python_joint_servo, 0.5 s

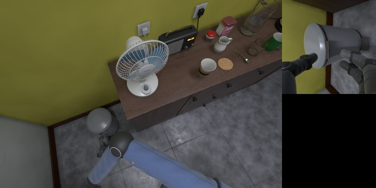R joints 92 8 -139 84 -75 -34 45, 899 -228 405, 53 -58 -62, -41 47 -78, 56, tips 0 -40 176, 15 38 178, -15 38 178. Torso joints 368. Camera 514 -309 1615, 20 -34 -92, -91 -40 -5
arm.servo_j([1.603, 0.132, -2.424, 1.462, -1.317, -0.595, 0.791])
arm.gripper.move(0.056)
arm.move_thumb(0.000, -0.040, 0.176)
arm.move_index(0.015, 0.038, 0.178)
arm.move_middle(-0.015, 0.038, 0.178)
torso.move(0.368)

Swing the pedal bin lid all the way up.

arm.servo_j([1.504, 0.221, -2.319, 1.303, -1.254, -0.687, 0.592])
